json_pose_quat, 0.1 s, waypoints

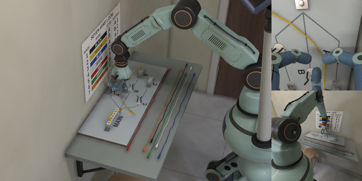R 569 -7 57, -1 0 -100, 84 -55 -1, 22, tips 0 -19 132, 16 10 132, -17 10 132. Base. Camera -9 1444 1254, 26 -75 -61, -94 -34 2
{"arm": {"position": [0.569, -0.007, 0.057], "rotation": [0.001, -0.880, -0.475, 0.005], "gripper": 0.022, "thumb": [0.000, -0.019, 0.132], "index": [0.016, 0.010, 0.132], "middle": [-0.017, 0.010, 0.132]}, "base": [0.000, 0.000, 0.000]}

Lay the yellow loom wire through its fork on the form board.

{"arm": {"position": [0.569, -0.006, 0.017], "rotation": [0.001, -0.872, -0.489, 0.004], "gripper": 0.023, "index": [0.017, 0.010, 0.132], "middle": [-0.018, 0.010, 0.132]}}
